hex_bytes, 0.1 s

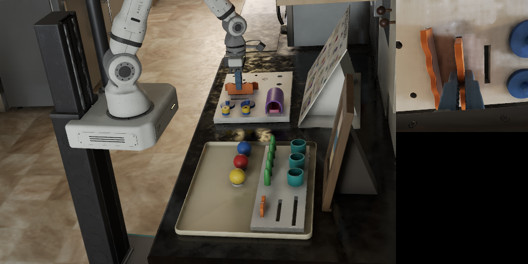R 45 881 1924, -1 100 -1, -17 -1 -99, 7. Base. Camera 939, -5 48 88, 99 11 0

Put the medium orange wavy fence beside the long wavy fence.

7FF809818800800800FFF800800800
